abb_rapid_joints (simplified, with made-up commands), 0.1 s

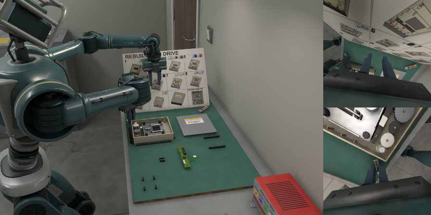R joints 85 -8 -104 70 -91 75 147, 431 115 28, 1 0 -100, -93 -36 -1, 10. L joints 95 24 -95 59 -85 90 -70, 598 181 159, 0 0 -100, 97 -26 0, 30. Torso joints 409. Base. Camera -37 -1064 762, 42 78 -47, 87 -49 -3
T_ROB_R: MoveAbsJ [84.8,-8.1,-104.2,69.7,-90.5,75.3,147.4], v10, fine, tool0;
T_ROB_R: g_MoveTo 9.8;
T_ROB_L: MoveAbsJ [94.6,23.9,-94.5,59.1,-85.2,90.0,-70.1], v10, fine, tool0;
T_ROB_L: g_MoveTo 30.0;
Set_torso [408.8];
Set_base [0.0,0.0,0.0];

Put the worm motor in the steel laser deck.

T_ROB_R: g_MoveTo 0.0;
